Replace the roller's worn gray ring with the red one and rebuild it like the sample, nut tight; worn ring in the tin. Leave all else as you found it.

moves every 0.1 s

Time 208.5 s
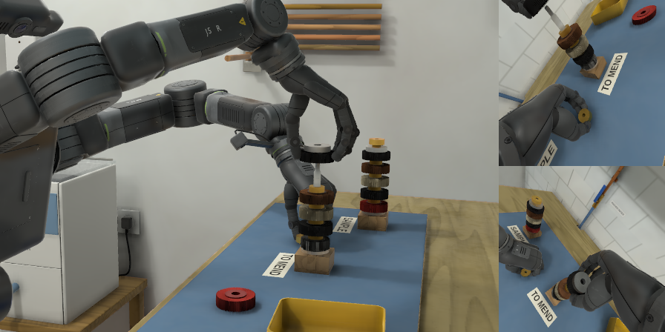C511 R525541506499600506599500514047t516515625i521577626m504577626r488569622l473571609e445512447 L524587540500600500439500579021t515472624i524435625m507436625r490457556l478458551e463535622

R493474471e490490484
R492486456e489494469
R491496450t499515498m501493498e488501461
R491510454e489509459
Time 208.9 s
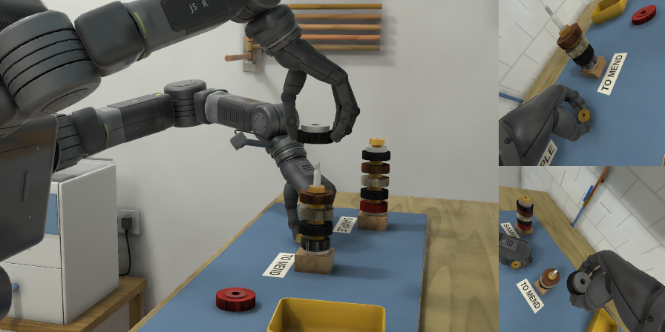C511 R522534490499600507599500514047t516515625i521577626m504576626r488569622l473571609e440509435 L524587540500600500439500579021t515472624i524435625m507436625r490457556l478458551e463535622

R493526462e492514463
R495538475500500500500e494518469
R497545488e498519478
R498548497
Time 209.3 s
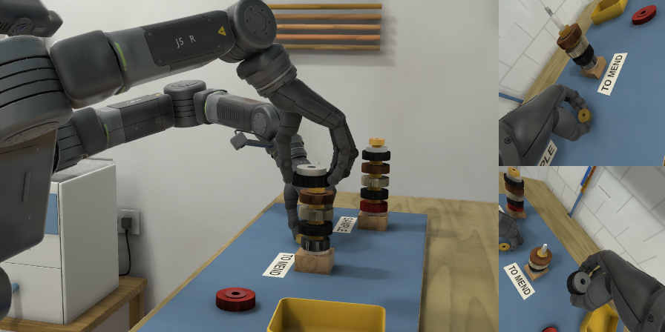C511 R521550478499600507599500514047t515515625i521577626m504576626r488569622l473571609e437516421 L524587540500600500438500579021t515472624i524435625m507436625r490457556l478458551e463535622

R499549499
R499550499
R499550499e504521493
R499546500e504518496
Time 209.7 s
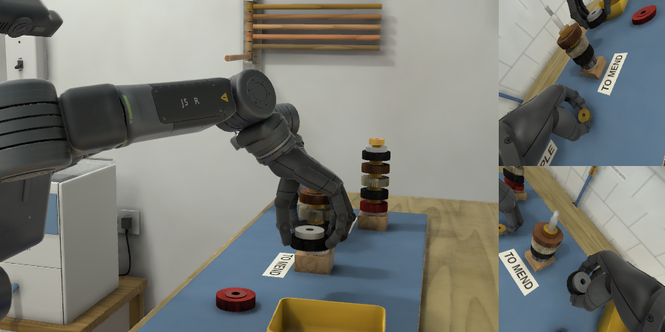C511 R521572478499600507599500514047t515515625i521577626m504576626r488569622l473571609e439526417 L524587540500600500438500579021t515472624i524435625m507436625r490457556l478458551e463535622

R499539500e504518497
R498529499e503513498
R498517499
R499509499t501515498m500493498
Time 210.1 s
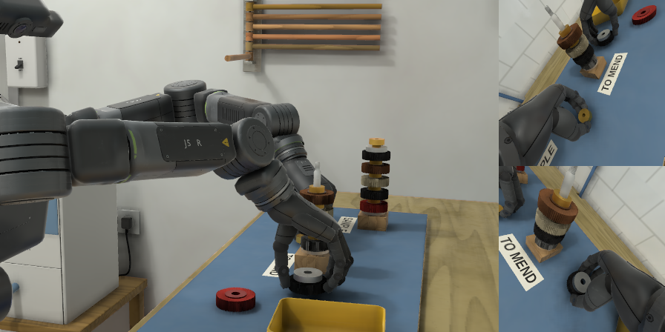C511 R520586478499600507599500514047t515515625i521577626m504576626r488569622l473571609e440532416 L524587540500600500438500579021t515472624i524435625m507436625r490457556l478458551e463535622

R499503499
R499500499
hold
hold
R499499500t500507499i500495499m500496499
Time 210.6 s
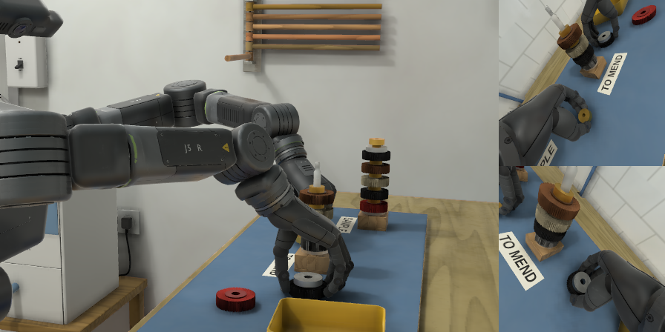C511 R521587478499600507599500514048t515514625i521577626m504576625r488569622l473571609e440532416 L524587540500600500438500579021t515472624i524435625m507436625r490457556l478458551e463535622

R499498500t499500500i500500501m500500501
R499497500t500499500i500501500m500501500r500501500l500501500
R499493499t500499500i500502500m500502500r500502500l500502500
R499484499t500499500i500502499m500502499r500503500l500503500
R499474499500499500500t500498500i500503500m500503500r500504500l500504500
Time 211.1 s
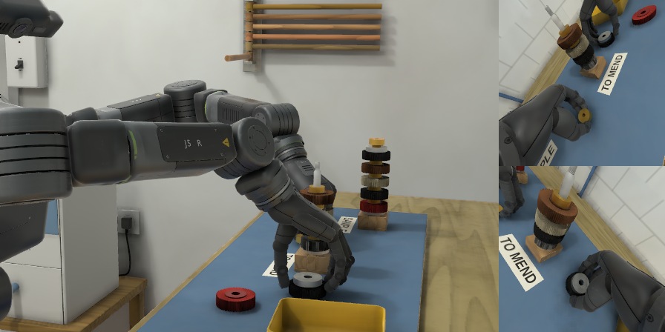C511 R521584478499600507599500514052t515512625i521579626m504578625r488571622l473573609e440531416 L524587540500600500438500579021t515472624i524435625m507436625r490457556l478458551e463535622

R499465500500496500500t500493500i500508500m500508500r500513500l500513500
R499459500500493500500i500508500m500508500r500516500l500515500e496486502
R499458499500491500500e497484504
R499457499500491500500t500499500
